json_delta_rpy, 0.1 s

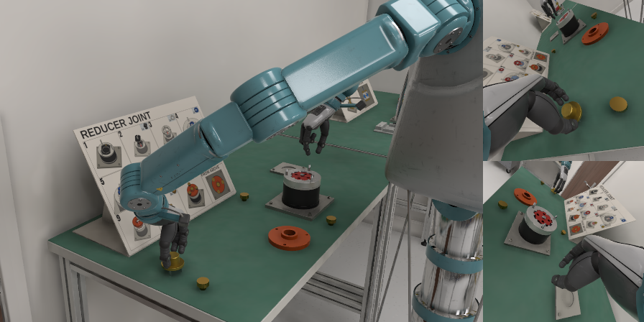R 491 -80 104, 0 0 -100, 26 97 0, 10, tips 16 29 124, 15 65 126, 7 43 74. L 371 518 41, 0 0 -100, -54 84 0, 43, tips 15 -18 124, 24 -75 126, 6 -76 125. Base. Camera -364 1022 589, 68 -64 -36, -68 -73 3

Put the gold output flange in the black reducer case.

{"left": {"position": {"x": -0.2, "y": 0.2, "z": -0.7}, "grip": 0.44}}
